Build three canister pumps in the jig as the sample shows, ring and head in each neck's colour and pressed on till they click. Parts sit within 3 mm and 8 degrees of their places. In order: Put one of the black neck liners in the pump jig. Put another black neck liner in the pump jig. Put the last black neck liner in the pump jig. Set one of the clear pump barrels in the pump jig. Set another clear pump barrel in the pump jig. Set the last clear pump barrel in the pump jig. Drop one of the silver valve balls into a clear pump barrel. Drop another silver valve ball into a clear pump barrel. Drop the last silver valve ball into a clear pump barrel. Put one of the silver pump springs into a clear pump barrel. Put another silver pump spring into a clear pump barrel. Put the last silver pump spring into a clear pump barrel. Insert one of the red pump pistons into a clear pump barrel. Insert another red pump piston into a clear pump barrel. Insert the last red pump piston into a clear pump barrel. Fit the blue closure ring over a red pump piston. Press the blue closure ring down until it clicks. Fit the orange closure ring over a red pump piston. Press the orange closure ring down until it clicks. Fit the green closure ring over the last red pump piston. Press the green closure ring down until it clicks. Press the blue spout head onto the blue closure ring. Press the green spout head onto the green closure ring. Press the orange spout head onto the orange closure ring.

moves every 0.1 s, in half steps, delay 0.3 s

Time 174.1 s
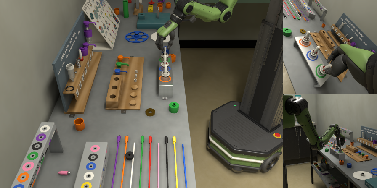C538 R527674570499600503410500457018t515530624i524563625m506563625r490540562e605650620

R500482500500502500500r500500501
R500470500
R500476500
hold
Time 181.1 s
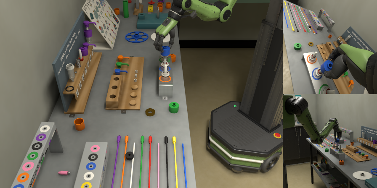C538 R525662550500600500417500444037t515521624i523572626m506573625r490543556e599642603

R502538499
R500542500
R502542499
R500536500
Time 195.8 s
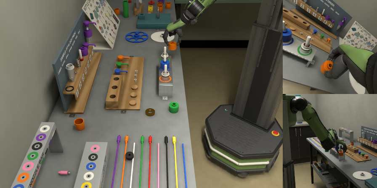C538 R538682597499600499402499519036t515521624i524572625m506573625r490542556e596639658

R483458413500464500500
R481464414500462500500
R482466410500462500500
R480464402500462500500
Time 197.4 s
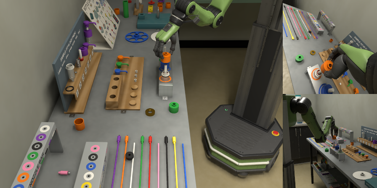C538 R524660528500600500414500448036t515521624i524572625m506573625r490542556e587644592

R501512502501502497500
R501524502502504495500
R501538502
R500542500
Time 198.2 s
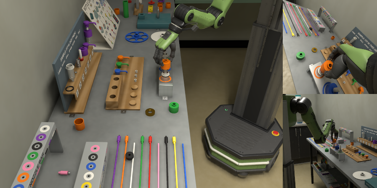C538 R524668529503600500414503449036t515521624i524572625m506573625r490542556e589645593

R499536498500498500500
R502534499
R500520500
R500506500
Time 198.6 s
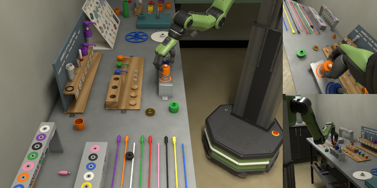C538 R524676528503600500414503449036t515521624i524572625m506573625r490542556e590646594

hold
hold
hold
Rt501513498i499493499m500493499r500501500
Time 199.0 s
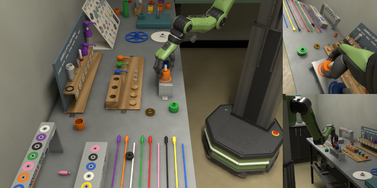C538 R524681528503600500415503448036t515521624i524572625m506573625r490542556e591647595

Rt500504500i500498500m500498500r500501500
Rt500499500i500501500m500501500r500499500
Rt500498500i500502500m500502500r500499500
Rt500497500i500504500m500503500
Rt500497500i500504500m500504500
Rt500497500i500504500r500499504
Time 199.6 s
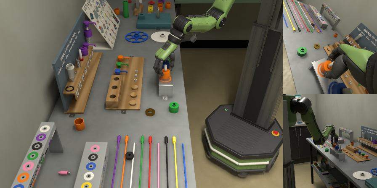C538 R524681528503600500415503448038t515520625i524572625m506573626r490543556e591647595

Rr500499505
Rr500499505
Rr500499506
Rr500499505
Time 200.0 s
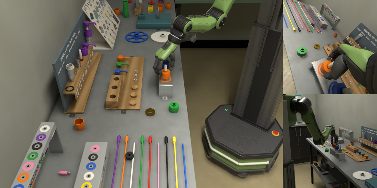C538 R524681528503600500415503448046t515516625i524577625m506578626r490542556e591647595

hold
R500496500r500500502
R500488500
R500480500i500501500
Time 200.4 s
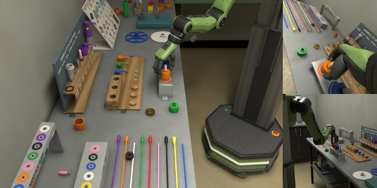C538 R524681528503600500415503448048t515515625i524578625m506578626r490540563e591647595

R503478501499498503500
R503480503498496505500
R503490503500496504500
R501496502
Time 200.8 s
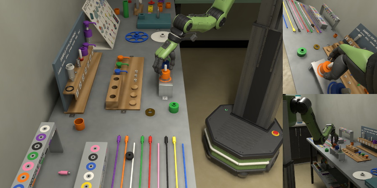C538 R524678528503600500415503448048t515515625i524578625m506578626r490540566e591647595

R500500500
Rt500505500i500496500m500495500
Rt500513500i500488500m500488500
Ri500488500
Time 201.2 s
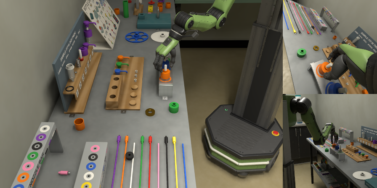C538 R524676529500600500416500446048t515515625i524579625m506578626r490540566e591647596

Rt501506499i499497500m500496499
Rt502521494i498490498m500489496r500500498
Rt500505499i499496500m500496499r499500500
Rt501516495i499490497m500491497r500500498
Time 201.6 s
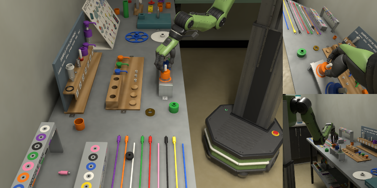C538 R524676529500600500416500446026t515526625i524568625m506568626r490540566e591647596

Rt499490503i501503501m500504502r500500501
R500502500
R500512500t499488503m500506502
R501526502t500495501m500502501
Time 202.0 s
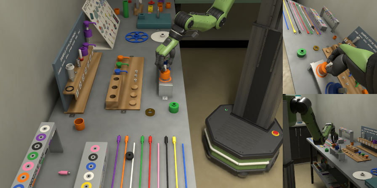C538 R524676529500600500416500446007t516539621i523561624m506560623r490540565e591647595

R502534504t500499500
R501534506
R502546510
R502556510t500501500m501501501
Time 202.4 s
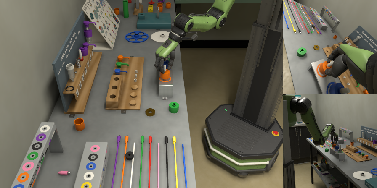C538 R524678529500600499416499446023t515527625i524565625m506565625r490540566e592647596

R502556510
Rm501502501
Rt501502500i500502501
hold
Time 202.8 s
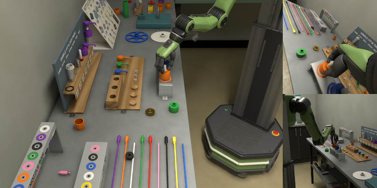C538 R524679529497600497416496446023t515527624i524565625m506564624r490540566e592648597

Rm500503502
Rt501505499i500500501m500500501
Rt501510498i500498500m500497500r500500498
Rt502514497i499495499m500495499r500500497
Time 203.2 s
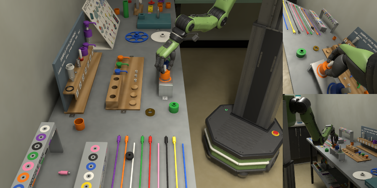C538 R524679529497600497416496446023t515527624i524565625m507565624r490540566e592648597

R502552510
R501532506t501510498i500498500m500498500r500500499
R501508502t501499500i500503501m500504501r500500502
R500484500t500493501i500507501m500508501r500500503
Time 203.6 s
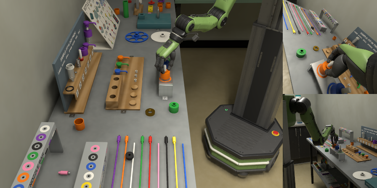C538 R524679529497600497416496446022t515527624i523565625m507564624r490540564e592648597

R500460500t500491501i500507501m500509501
R500442500500502500500i500506500
R503446501t500497500i500502500m500502500
R500468500
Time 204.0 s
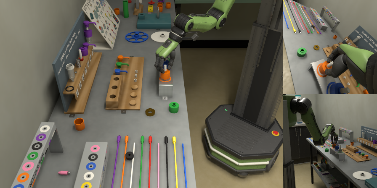C538 R524678529500600500416500446024t515528624i523567625m507567625r490540565e592648596

hold
hold
hold
hold
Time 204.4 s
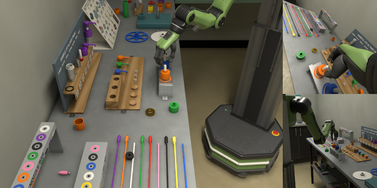C538 R524668529500600500415499447036t515521625i523573626m507573625r490540566e589646594

hold
R504516479500492500500t500492500i500507500m500507500
R509532457500486500500t500491500i500508500m500508500
R515550434500480500500
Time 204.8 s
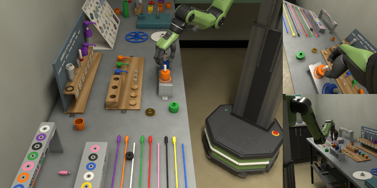C538 R524668529500600500415500447036t515521625i523573626m507573625r490540566e589646594

R516558423500476500500
R519564415500474500500
R519564415500476500500
R520564417500478500500
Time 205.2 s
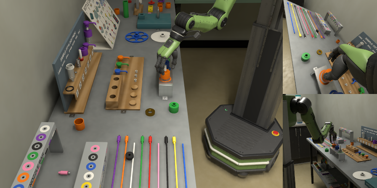C538 R526675519500600500421500438052t515513625i523580626m507580625r490540566e591645590

R517560420498480501500
R516550432498486501500
R512538449498490501500
R507520471
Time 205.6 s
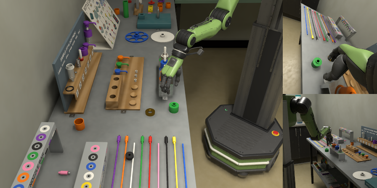C538 R529687504500600501432501427053t515513625i523580626m507581625r490540566e592641578

R502508490500498500500
R500500500
hold
hold
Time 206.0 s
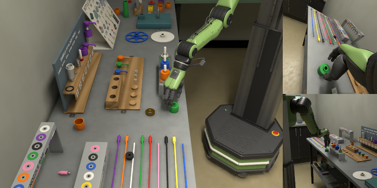C538 R531695493500600500438500422053t515513625i523580626m507581625r490540566e591634569

hold
R501520502
R501540502
R501544502
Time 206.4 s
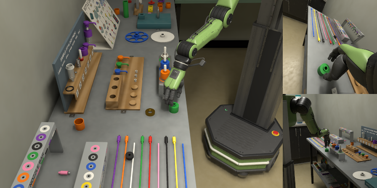C538 R531695493500600500438500422053t515513625i523580626m507581625r490540566e590634569

R500530500
R500518500
R500506500
hold
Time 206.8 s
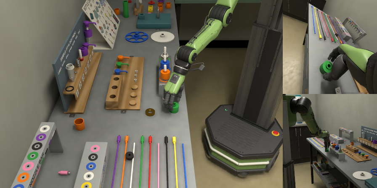C538 R531702493500600500438500422053t515513625i523580626m507581625r490540566e589633568

Rt500505500i500496500m500496500
Rt500506500i500495500m500495500
Ri500495500m500495500
Rt500505500i500495500m500495500
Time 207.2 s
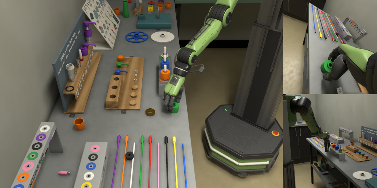C538 R532703493500600500438500422053t515513625i523580626m507581625r490540566e589632567

Rt500504500i500495500m500495500
Rt500504500i500495500m500495500
Ri500498499m500499499
Rt501511498i500496499m499497499r500500498
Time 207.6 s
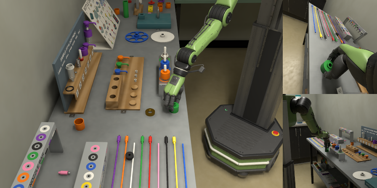C538 R531703493500600500438500422042t515518625i523575626m507575625r490540566e589632567

Rt502518496i499494498m499494497r500500497
Rt502518496i499492499m500492498
Rt501518496i499490498m500491497r500500497
Rt501517496r500500497
hold
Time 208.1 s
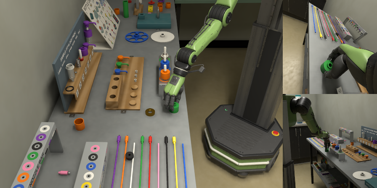C538 R531703493500600500438500422038t515520625i524573625m506573625r490540565e589632567

Rm500491498r500500497
hold
R500496500
R500472500r500501498
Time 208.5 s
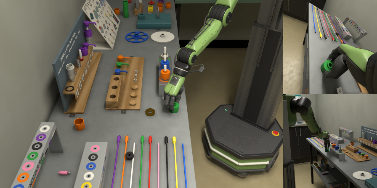C538 R532703493500600500438500422037t515521624i524573625m506573625r490540561e589632567

R501442502
R501414506
R499398513500502500500r500501499
R497392523500504500500
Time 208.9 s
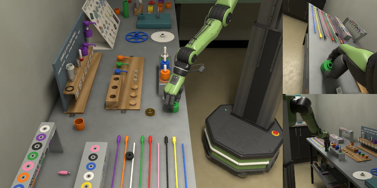C538 R531703493500600500438500422037t515521624i524573625m507573625r490540559e589633568

R497394532500506500500
R496404550500510500500r500501499
R495418568500516500500
R496442589502522499500
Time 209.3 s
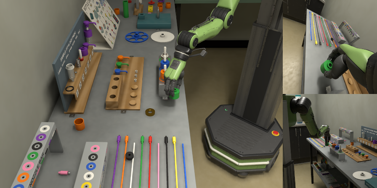C538 R531682496500600500437500423037t515521624i524573625m507573625r490542557e592637572

R495462601502526499500
R492480611502530499500
R491488611500534500500
R491492611500536500500
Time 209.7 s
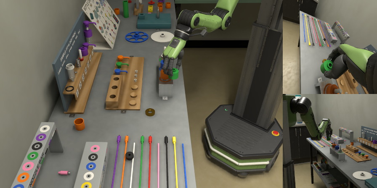C538 R531665509500600499429499429037t515521624i524573625m507573625r490543556e592641580

R490492610502536499500
R490494605502538499500
R491494598500538500500
R492494591500538500500
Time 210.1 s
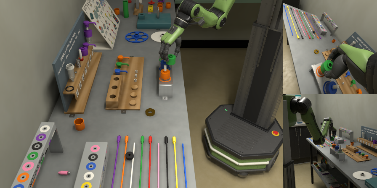C538 R529662529500600499417499445037t515521624i524573625m507573625r490543556e591647596

R493494587502538499500
R493496582502538499500
R493500578502536499500
R494510566502530499500
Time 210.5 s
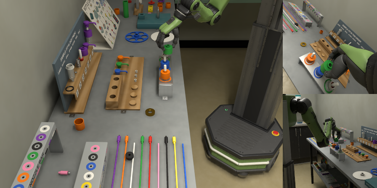C538 R528660552500600499404499472037t515521624i524573625m507573625r490543556e588648613

R496518550500522500500
R497514528500512500500
R500506509
hold
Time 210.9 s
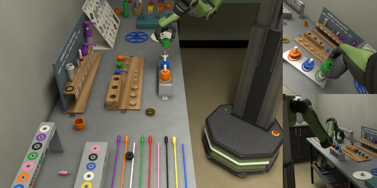C538 R526661567500600500400500496037t515521624i524573625m507573625r490543556e586646625

R500500500
hold
hold
hold
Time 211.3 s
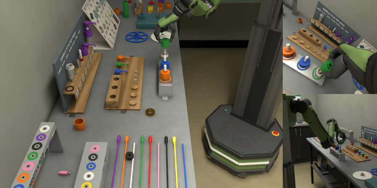C538 R526662571500600500400500502037t515521624i524573625m507573625r490543556e586645629

R501500502500500500500
hold
hold
hold
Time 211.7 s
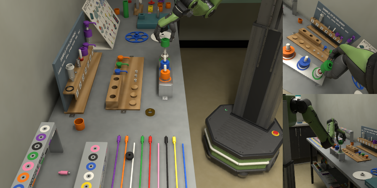C538 R526662571500600500400500502037t515521624i524573625m507573625r490543556e586645629

R501512497500494500500
R500524496503490501500
R501538497502488499500
R500542500500490500500
R500540500500492500500
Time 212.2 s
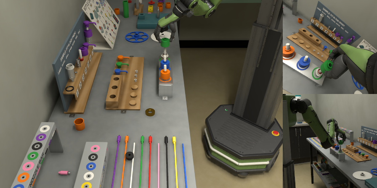C538 R526663571500600500400500501037t515521624i524573625m507573625r490543556e586646629

R500536500500494500500
R500532500498494501500
R501534502500494500500
R501534502500494500500
